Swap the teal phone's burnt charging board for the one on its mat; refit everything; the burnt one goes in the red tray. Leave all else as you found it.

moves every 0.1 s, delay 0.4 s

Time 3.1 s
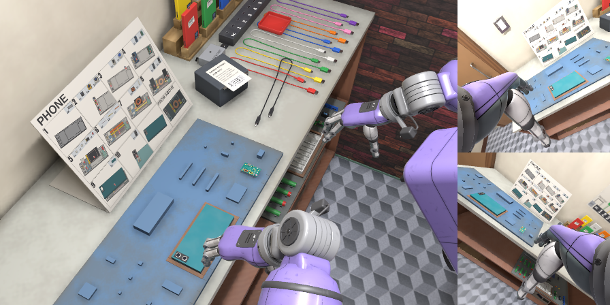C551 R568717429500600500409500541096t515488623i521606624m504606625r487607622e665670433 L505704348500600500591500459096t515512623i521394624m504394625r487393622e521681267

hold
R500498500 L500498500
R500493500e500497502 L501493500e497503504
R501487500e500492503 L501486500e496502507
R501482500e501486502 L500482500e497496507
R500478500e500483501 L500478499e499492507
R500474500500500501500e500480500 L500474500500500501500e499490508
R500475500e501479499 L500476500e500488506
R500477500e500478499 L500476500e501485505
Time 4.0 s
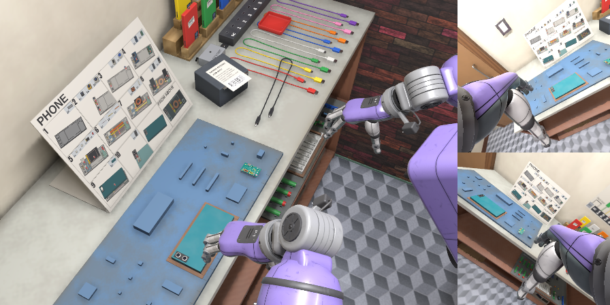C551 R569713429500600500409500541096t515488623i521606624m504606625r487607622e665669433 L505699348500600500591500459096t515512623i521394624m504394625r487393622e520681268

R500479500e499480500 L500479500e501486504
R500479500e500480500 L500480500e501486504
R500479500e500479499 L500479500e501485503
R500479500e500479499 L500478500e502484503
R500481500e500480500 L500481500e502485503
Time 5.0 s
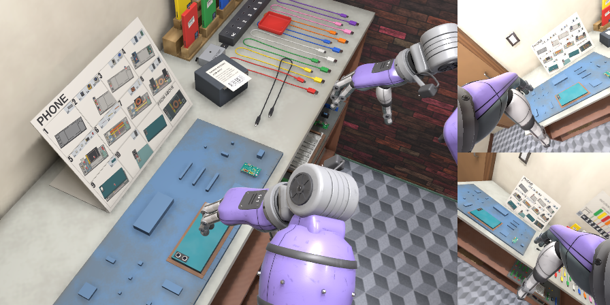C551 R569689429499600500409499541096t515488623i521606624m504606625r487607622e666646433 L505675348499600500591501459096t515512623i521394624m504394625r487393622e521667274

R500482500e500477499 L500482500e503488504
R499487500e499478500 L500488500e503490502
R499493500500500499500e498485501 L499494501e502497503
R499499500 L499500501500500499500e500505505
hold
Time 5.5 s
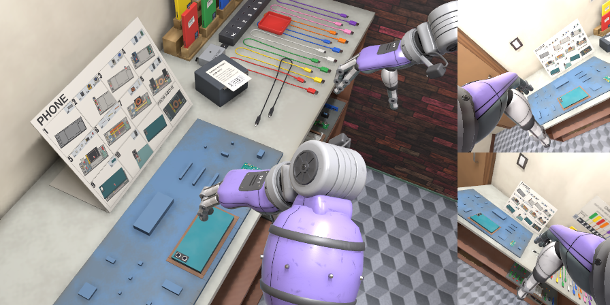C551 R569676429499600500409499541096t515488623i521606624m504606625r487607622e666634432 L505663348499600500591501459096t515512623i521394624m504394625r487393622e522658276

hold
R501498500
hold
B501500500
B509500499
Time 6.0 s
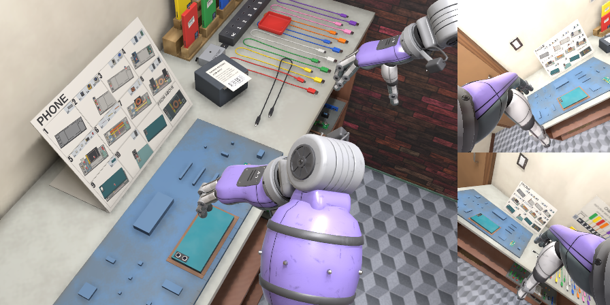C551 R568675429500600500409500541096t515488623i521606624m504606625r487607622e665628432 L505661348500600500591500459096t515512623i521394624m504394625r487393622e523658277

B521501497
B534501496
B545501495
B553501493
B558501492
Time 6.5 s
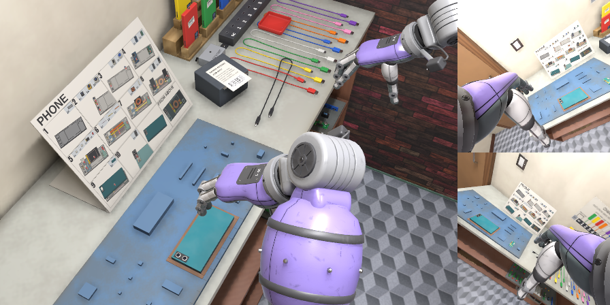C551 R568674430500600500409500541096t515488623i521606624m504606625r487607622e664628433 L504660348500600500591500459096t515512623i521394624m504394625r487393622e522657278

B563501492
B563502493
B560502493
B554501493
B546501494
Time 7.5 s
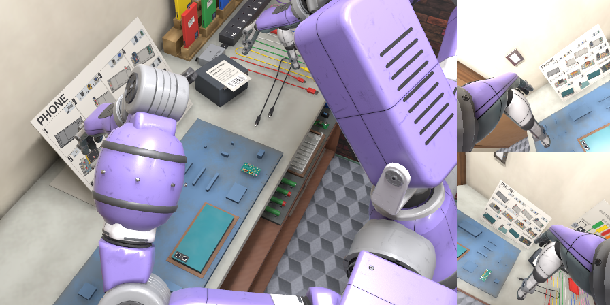C551 R519675457500600500411500546096t515488623i521606624m504606625r487607622e618628454 L451661380500600500589500454096t515512623i521394624m504394625r487393622e468657307

hold
hold
hold
hold
hold
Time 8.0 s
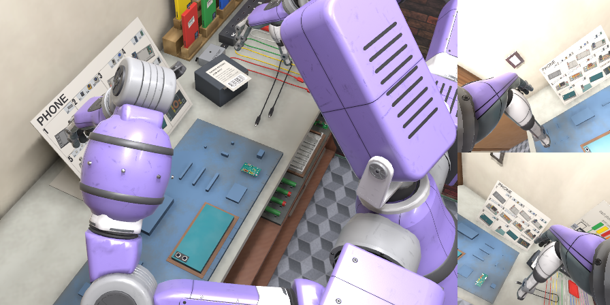C551 R517674459500600500411500546096t515488623i521606624m504606625r487607622e613628457 L449660382500600500589500454096t515512623i521394624m504394625r487393622e462657310

hold
Li499500500m500510500r500504501
Li497500500m500534493r500524499
Li495500500m501555471r501558481
Li495500500m502550457r502560455
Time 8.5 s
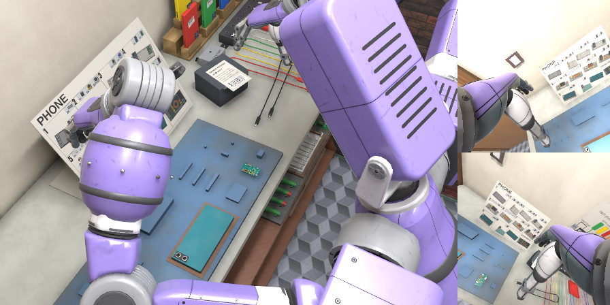C551 R516674459500600500411500546096t515488623i521606624m504606625r487607622e613628457 L448661382500600500589500454096t515512623i521394624m504394625r487393622e462657310

Lm502529461r503540449
Lm501509478
hold
Lm500500494r500500494
hold
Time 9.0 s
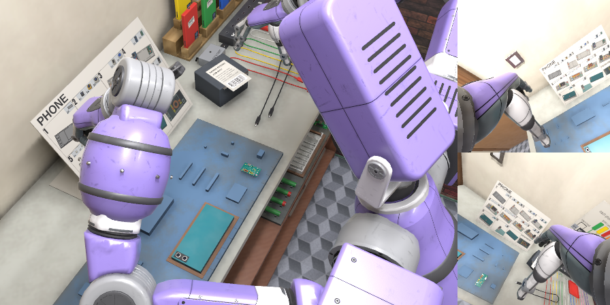C551 R516674459500600500411500546096t515488623i521606624m504606625r487607622e613628457 L448661382500600500589500454076t515512623i517395624m505447600r488448604e462657310

hold
hold
hold
Ri499500500m500490500r500497501
Ri497500500m500466493r500476499
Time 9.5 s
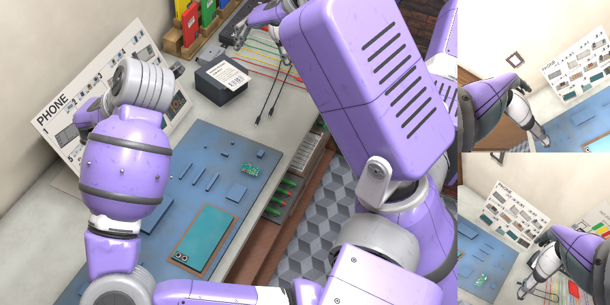C551 R516674459500600500411500546096t515488623i521606624m504606625r487607622e613628457 L448661382500600500589500454072t515512623i515395624m506456574r490460566e462657310

Ri495500500m501445471r501442481
Ri495500500m502450457r502439455
Rm502471461r503460449
Rm501491479
Rm501498492r501499484
Rm500500494
hold
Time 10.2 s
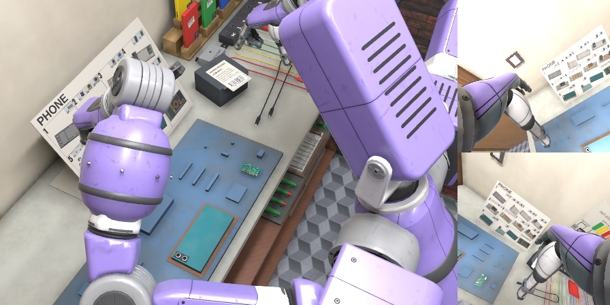C551 R516674459500600500411500546076t515488623i517605624m505553600r488552604e613628457 L448661382500600500589500454072t515512623i515395624m506456574r490460566e462657310

hold
hold
hold
R501502502500501500500
R504507505499502500500
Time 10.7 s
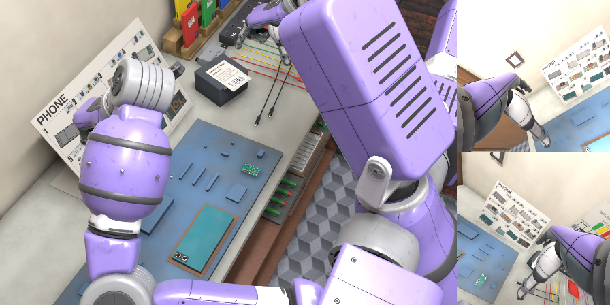C551 R516674459500600500411500546072t515488623i515605624m506544575r490540567e613628457 L448661382500600500589500454072t515512623i515395624m506456574r490460566e462657310

R508513509498504499500
R512519512497506499500e507522507
R513526513496508499500e508531510
R513534511495509498500e506537511
R511540507495508497500e503542511
R507545501494507496500e500546511
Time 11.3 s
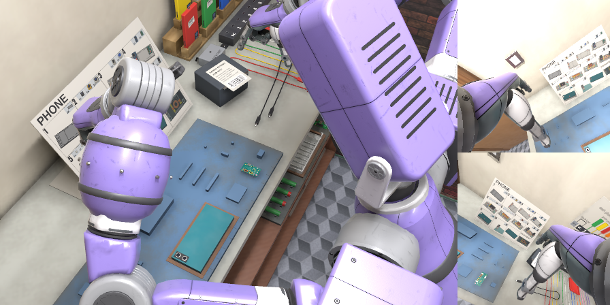C551 R518677461501600498413501549072t515488623i515605624m506544574r490540567e614631458 L448661382500600500589500454072t515512623i515395624m506456574r490460566e462657310

R502548493494506496500e492552511
R495549484495504496500e483557510
R488545476496502497500e475555507
R481542467498499497500e467553505
R476536460500497498500e460548503
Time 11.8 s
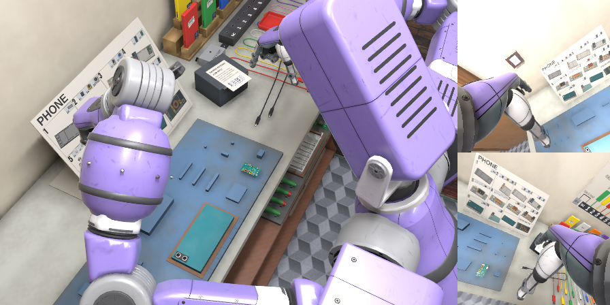C551 R524694466503599490421509560072t515488623i515605624m506544574r490540567e617652464 L448661382500600500589500454072t515512623i515395624m506456574r490460566e462657310

R471527455501496499500e452543500
R471519453503494500500e451534497
R471513451505493502500e449527494
R474507452506493504500e450520492
R478501457506493504500e455514491
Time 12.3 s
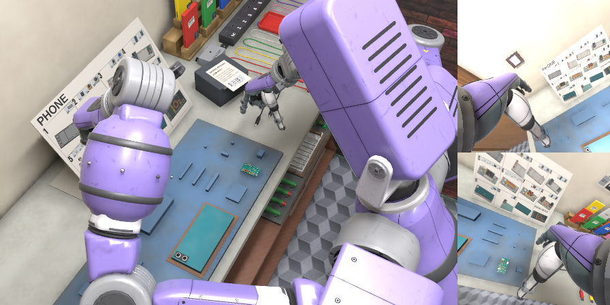C551 R518719453509598481424518562072t515488623i515605624m506544574r490540567e602682468 L448661382500600500589500454072t515512623i515395624m506456574r490460566e462657310

R481498462506493504500e459509490
R485496467505494505500e465504490
R489496473504495504500e472502492
R493497481503497503500e479501493
R496498489502498502500e488500496
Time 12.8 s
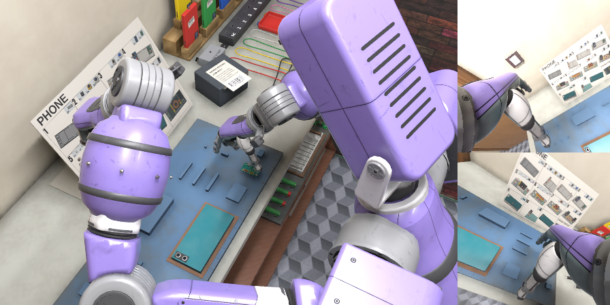C551 R501727425507599492416510553072t515488623i515605624m506544574r490540567e575696464 L448661382500600500589500454072t515512623i515395624m506456574r490460566e462657310

R498498495501499501500
hold
hold
hold
hold
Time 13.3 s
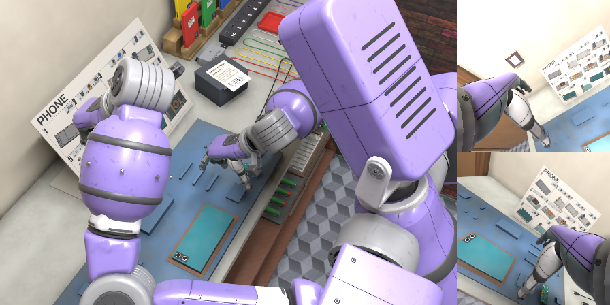C551 R495725413500600500412501547072t515488623i515605624m506544574r490540567e561697460 L448661382500600500589500454072t515512623i515395624m506456574r490460566e462657310

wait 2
R496512493t500504501i500490502 L503513497500501500500t500496501i500510502e500502488
R492525485t500510501i500484501 L506528494500502500500t500490501i500516501e500503475
R488534477t500511501i500484497 L509540491500504500500t500489501i500516497e501506467
R486539472t500512500i500488491 L511548489500505500500t500488500i500512491e503510466
R487537475500500501500t500510496i501489484 L512551489500504499500t500490496i501511484e503520470
R490533480t500512489i501489486 L512553489500504499500t500488488i501511486e504526474
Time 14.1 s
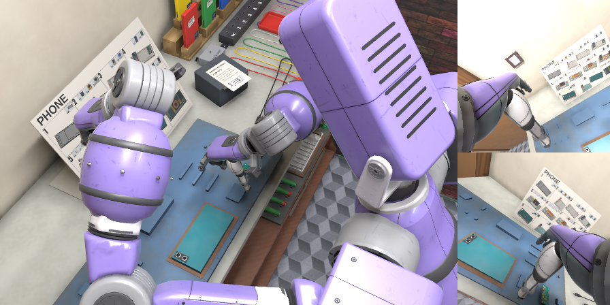C551 R495727411500600500411500547070t515488623i515604624m506544574r490540567e559698459 L449663381500600500588500453070t515512623i515396624m506456574r490460566e462657308

R494523488t501512483i501492491 L512551489500505500500t500488483i501510491
R497514492t500509486i500497497 L513550489500505500500t500491486i501510497
R499508496t500506495i500498499 L512551489500504499500t501489492i501505500
R500503499t499505502i501492498m500500498r500501498 L512552489500504500500t501489497i500505500
Rt500501499i500499500m500499500r500500499 L512551489500505500500t501494500i500501500
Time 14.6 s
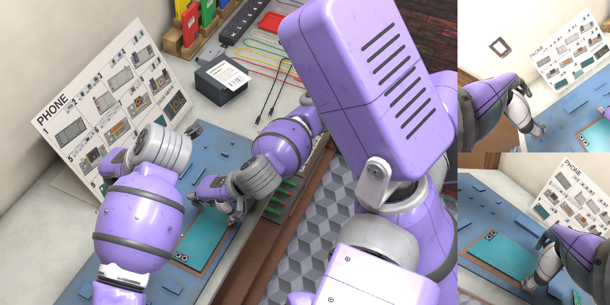C551 R488746399501600500412500547039t516507621i516579610m506544574r490540567e553709449 L454689376500600500585500447039t516493621i516421610m506456574r490460566e463666292

Rt501501497 L512552489500505500500t500497499i501508497m500500499r500499498
Rm500500501 L512551489500505500500t500504500i500502500m500500501r500499500
Rt501501498 L512550489500504500500t500498500m500500501
L511545490500504500500t501497500m500500501r500500501
Rt500501500 L509538492501503500500
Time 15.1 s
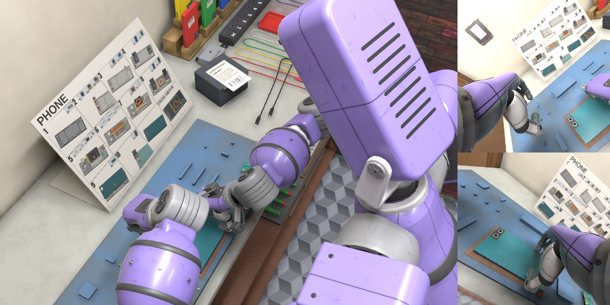C551 R487750397500600500411500546024t516518610i517570606m506544573r490540565e553711447 L461717370500600500579500439018t517477606i517431608m506456574r490460566e469680280

L506527494501502500500t500496498i501505498m500500499r500500499
L504517496500502500500t500499500i500501500r500501500
L501507498i500499500
Lm500500501
hold
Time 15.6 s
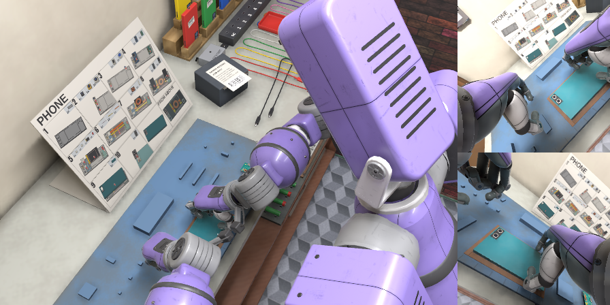C551 R487750397500600500411500546025t517519606i516574607m506544574r490540566e553711447 L467742364500600500575500433015t517474606i517433608m506456575r490459566e476690272

hold
hold
R500504500500500501500 L500501502500504500500t500499500i500501500
R500508501 L501502504500510500500t501494498i501505498m500500498r500499498
R500510501 L501502505499514500500t500498500i500501500m500500499r500499500
R501509500 L501502506499517500500t501494498i501506498m500500498r500499498
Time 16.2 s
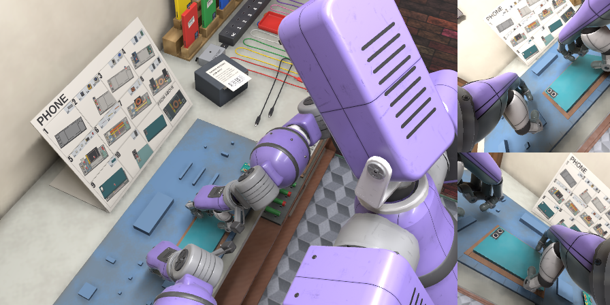C551 R487750397500600500411500546024t517519606i516574607m506544574r490540566e553711447 L468747363500600500573500432014t517473606i517433608m506457575r490460566e477692271

R501508499 L501503507500518499500t500501501i500499501m500500501r500500501e496491500
R500507500 L501502507500519499500t500499500i500503500m500500501
R499505500 L501501506500518500500t499503501i499498501
R500503500 L502501507500518500500
R500503500 L502501507500519500500
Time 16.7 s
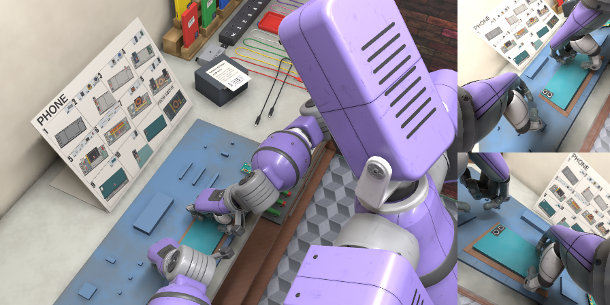C551 R487754397499600500411499546024t517519606i516574607m506544574r490540566e554712447 L469748365500600499558499419009t518470606i518435607m506457573r490459565e477690271

R500504500 L501501507499519500500
L501501507499518499500
R500504500 L501502507500518499500
Ri500500501 L501503507500519500500
L501503507499519500500
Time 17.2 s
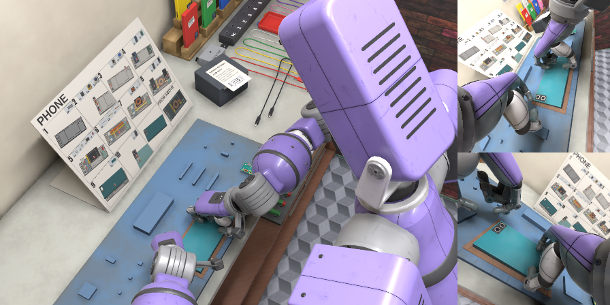C551 R487756397499600500411499547024t517519606i516574607m506544574r490540566e555713446 L469749369499600499526499403010t517471606i518435607m506457574r490460566e474687272

L501503507499518500500
Ri500501502 L501504507500518500500
L501505507500519500500e494499515
Rt500500501 L501505507499518500500
L501505506499516500500
